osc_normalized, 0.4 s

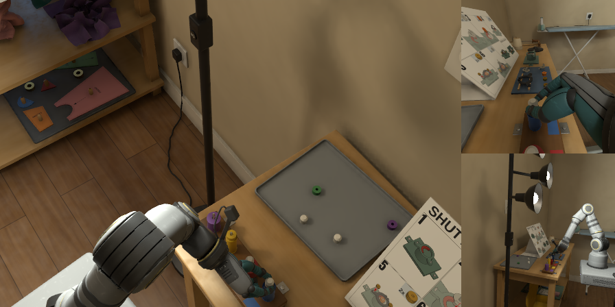R 394 -107 86, 65 -33 -68, -45 -89 0, 3, tips 16 29 104, 13 52 105, 6 38 53. Base. Camera 33 -413 1214, 37 43 -83, 76 -66 0

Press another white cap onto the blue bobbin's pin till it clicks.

[0.005, -0.005, 0.064, 0.000, 0.000, 0.000, 1.00, 0.000, 0.000, 0.000, 0.000, 0.000, 0.000, 0.000, 0.000, 0.000, 0.000, 0.000, 0.000]
